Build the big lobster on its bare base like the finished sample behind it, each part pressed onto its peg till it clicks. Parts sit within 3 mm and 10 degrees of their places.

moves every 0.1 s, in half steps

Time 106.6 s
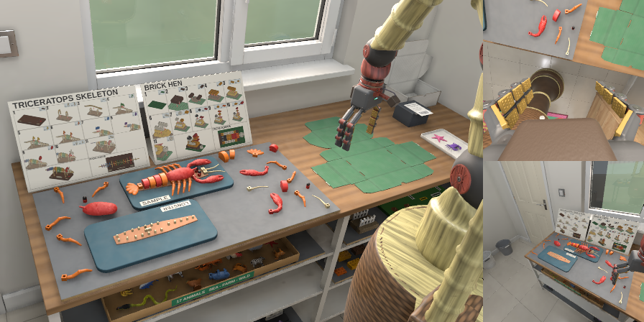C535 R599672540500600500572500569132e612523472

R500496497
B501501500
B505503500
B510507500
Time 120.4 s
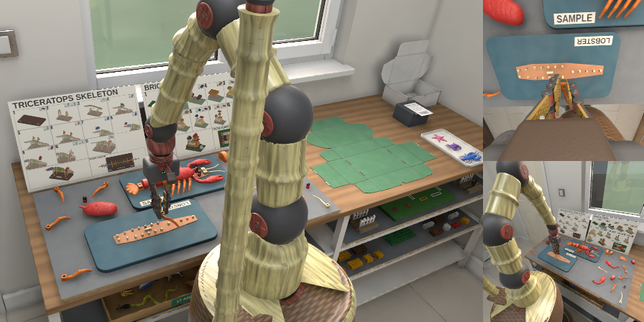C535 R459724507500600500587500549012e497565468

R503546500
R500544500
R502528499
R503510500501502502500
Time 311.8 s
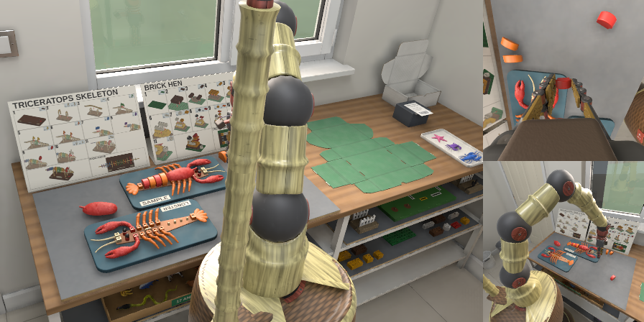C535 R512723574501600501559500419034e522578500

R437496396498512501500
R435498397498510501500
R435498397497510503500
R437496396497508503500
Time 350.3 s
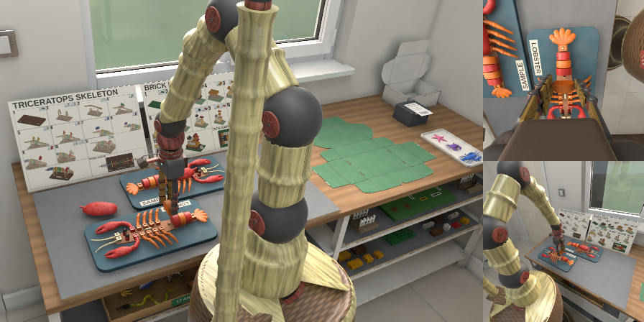C535 R465723513500600501548501412049e502566468

R496524493
R500544500
R500544500
R502530499
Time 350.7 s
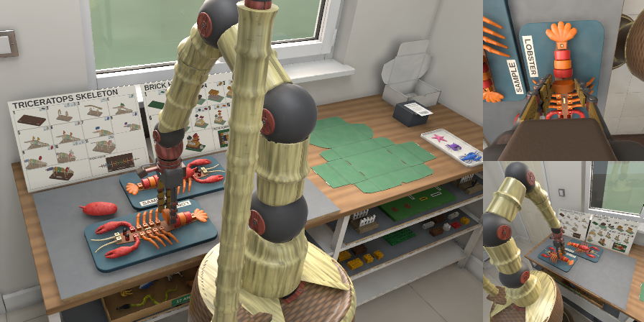C535 R464732512500600500548499412049e498570472

R503512497
hold
hold
hold
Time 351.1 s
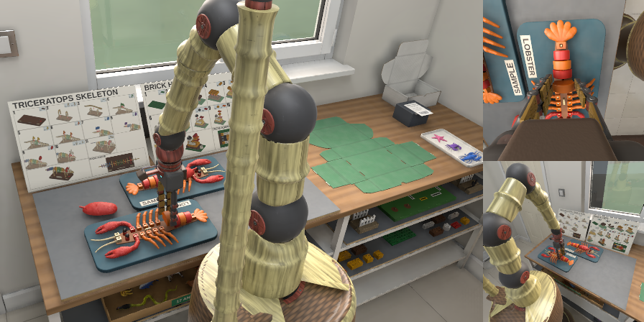C535 R464733512500600500548500412049e497571473

hold
hold
R504498502
hold
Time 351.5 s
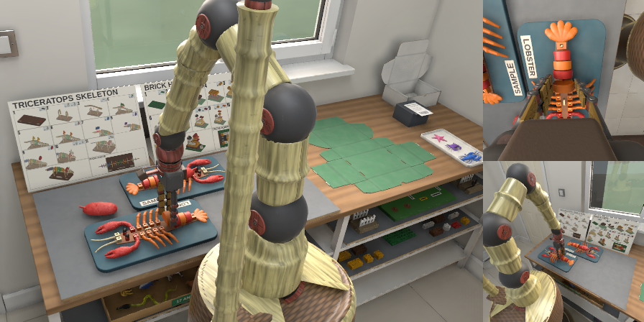C535 R465733512500600500548500412049e497572473

hold
R501496502
hold
hold
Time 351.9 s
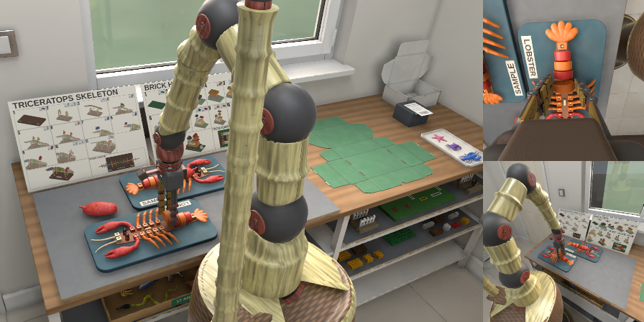C535 R464733513500600500548500412049e497572473

R506502500
R508506503
R507506502
R503504500
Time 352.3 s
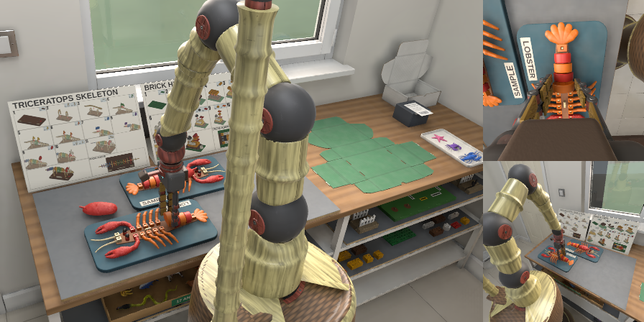C535 R465734513500600500548500412049e497572474

R502502499
R502504499
R503506500
R503508500
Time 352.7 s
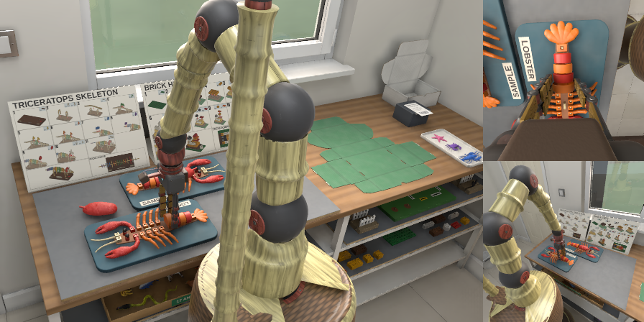C535 R465736513500600500548500412049e496573475

hold
hold
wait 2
R503500500
R503504500
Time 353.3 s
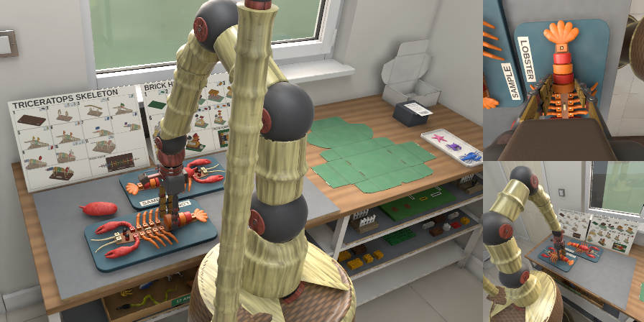C535 R465737513500600500548500412049e496574476

R503508500
R503514500
hold
hold
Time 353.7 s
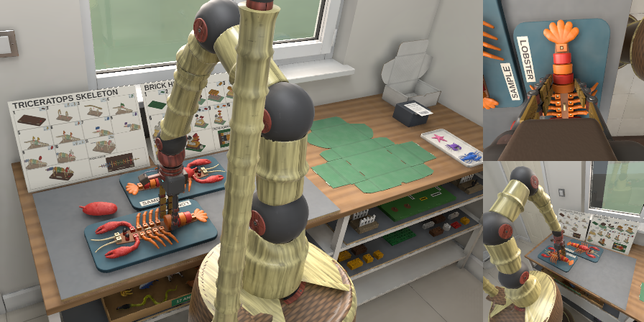C535 R465737513500600500548500412049e495575476

R503504500500500500510
R503498500
R503496500
hold
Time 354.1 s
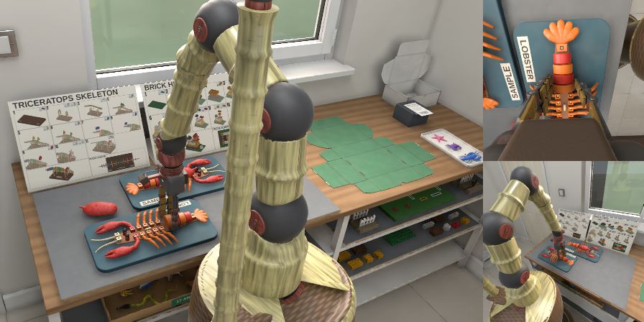C535 R465737513500600500548500412053e495574476

hold
R502494499
R502486499
R502476499
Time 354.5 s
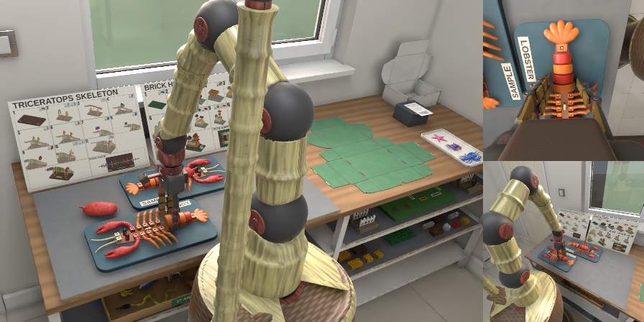C535 R465736513500600500548500412059e496574475

R503468500
R502462499
R496456501
R484456503500502500511
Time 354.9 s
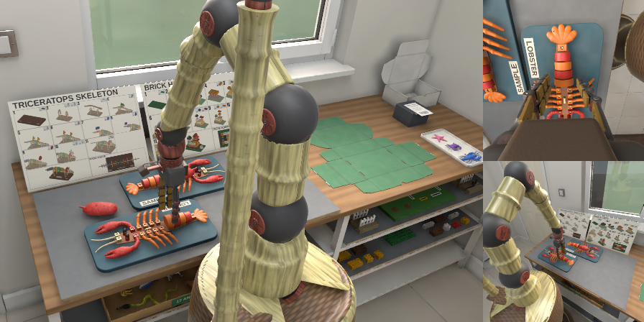C535 R465728513500600500548500412059e499569471

R457470508500506500500
R430488513499510498500
R406498520499514498500
R393500523500516500500
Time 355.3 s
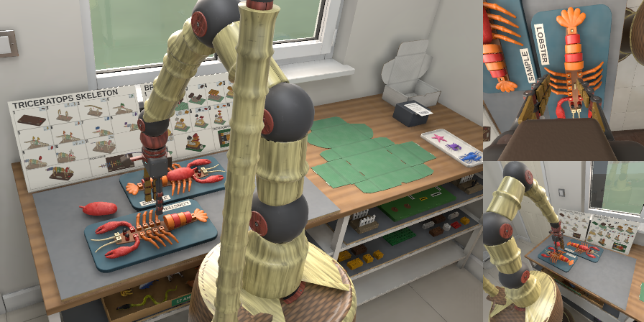C535 R451725516501600500541499409061e493571472

R389496522501518502500
R391494520500520503500
R392496522500522503500
R393498523500522503500
